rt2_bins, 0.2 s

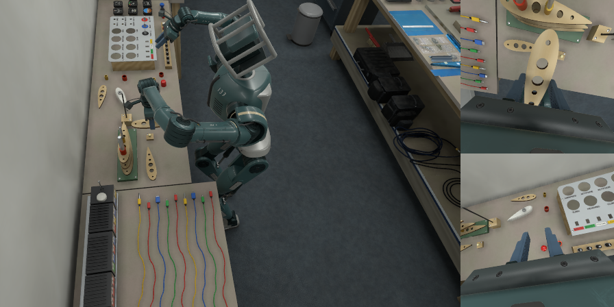R 362 -441 281, 67 0 -75, 0 -100 0, 32. L 409 48 242, 0 0 -100, -1 -100 0, 45. Base. Camera 346 1002 1357, -18 -55 -81, -98 16 11

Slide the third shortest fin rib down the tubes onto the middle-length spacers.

0 128 128 128 128 128 128 181 133 130 142 128 128 156 179 128 128 128
